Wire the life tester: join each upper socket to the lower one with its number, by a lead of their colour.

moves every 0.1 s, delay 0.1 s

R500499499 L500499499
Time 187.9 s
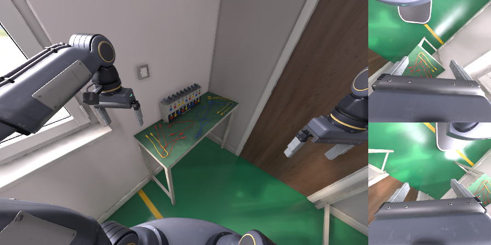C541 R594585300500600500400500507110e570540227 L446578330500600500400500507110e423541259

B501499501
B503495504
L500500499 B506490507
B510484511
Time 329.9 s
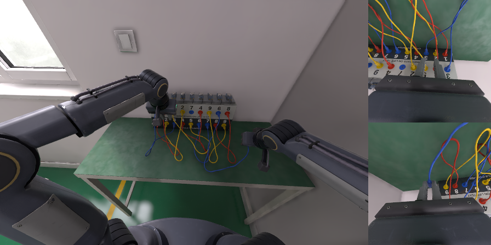C541 R568609333511582557402501518011e584545227 L477594356505590543401501511021e430540266

R450475506500495500500 L448494456501504500500
R449480517500496501500 L451495459504503500500
R448485528500497501500 L456495463506503499500
R447488535 L466496472506503499500
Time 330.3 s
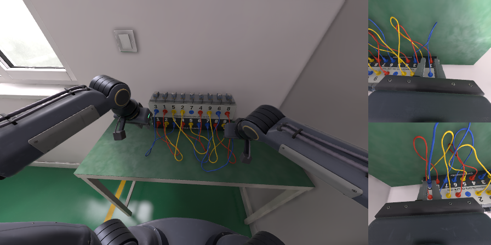C541 R548599336507582557401500511011e582543235 L456592339508590543401500517021e416544244

R446488538501498500500 L474497479505502499500
R446488538501498500500 L484498487
R448489536501498501500 L492498493501500500500
R453491535501498501500
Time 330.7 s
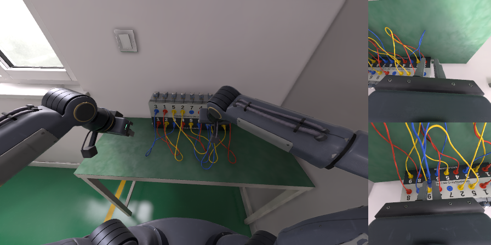C541 R526594351505582557400500508011e572540257 L445591330510587549402500520021e410550229

R461494534
R475501530
R489506524
R499506515
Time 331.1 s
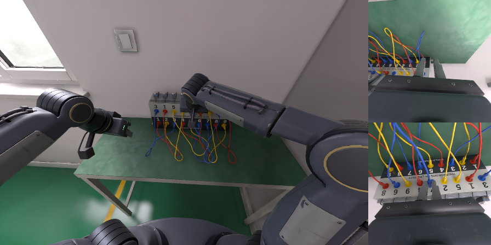C541 R510592365504582557400500507011e560542273 L444591329510587549402500520021e410550228

R501503507
R501501502
hold
hold
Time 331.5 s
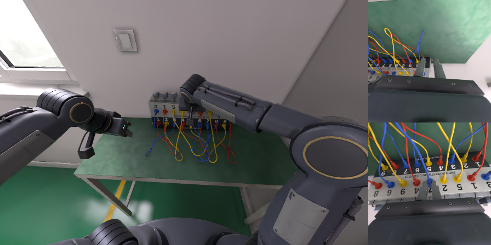C541 R509595370504582558400500507011e558543276 L444590329510587549402500520021e410550229

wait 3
R501500498 L501499498
hold
hold
R501499499 L501500499
hold
hold
R501502500
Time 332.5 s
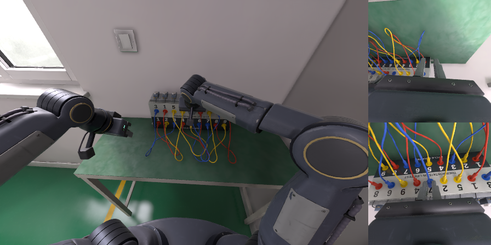C541 R509595370504582558400500507011e558543276 L445591329510587549402500520021e410550228

R501506502
R501513505499499500500
R501518508
R501517511499500500500
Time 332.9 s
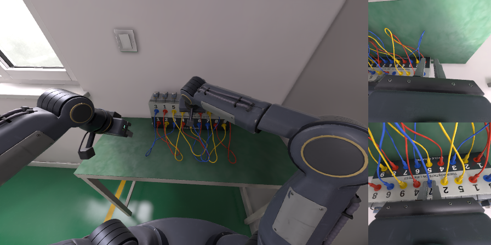C541 R510597371503582557400500506011e558543277 L445591329510587549402500520021e410550229

R502511512
R502504513501500500500
R502500513502500500500
R502499516504500500500
